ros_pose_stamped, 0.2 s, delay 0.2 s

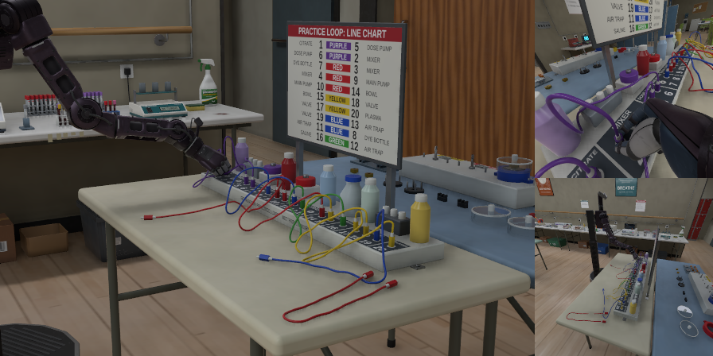R 481 -539 57, 71 -5 -70, -20 -97 -14, 0, tips 7 28 105, 15 44 105, 6 38 53, -9 36 47, -18 35 43. Base. Camera -1297 -1733 526, 84 50 -22, 51 -86 0
pose: {position: {x: 0.4814, y: -0.5385, z: 0.0569}, orientation: {x: -0.915, y: 0.118, z: -0.386, w: 0.024}}
gripper: {position: 0.0002}
thumb: {thumb_x: 0.0073, thumb_y: 0.0282, thumb_z: 0.1048}
index: {index_x: 0.0148, index_y: 0.0440, index_z: 0.1048}
middle: {middle_x: 0.0058, middle_y: 0.0380, middle_z: 0.0528}
ring: {ring_x: -0.0089, ring_y: 0.0359, ring_z: 0.0473}
little: {little_x: -0.0185, little_y: 0.0352, little_z: 0.0428}
base: {forward: 0.0000, left: 0.0000, turn_left: 0.000}

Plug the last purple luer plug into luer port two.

pose: {position: {x: 0.4802, y: -0.5405, z: 0.0487}, orientation: {x: -0.925, y: 0.121, z: -0.359, w: 0.023}}
gripper: {position: 0.0000}
thumb: {thumb_x: 0.0160, thumb_y: 0.0615, thumb_z: 0.0893}
index: {index_x: 0.0196, index_y: 0.0177, index_z: 0.0888}
ring: {ring_x: -0.0090, ring_y: 0.0361, ring_z: 0.0472}
little: {little_x: -0.0181, little_y: 0.0352, little_z: 0.0428}
base: {forward: -0.0001, left: -0.0001, turn_left: 0.000}
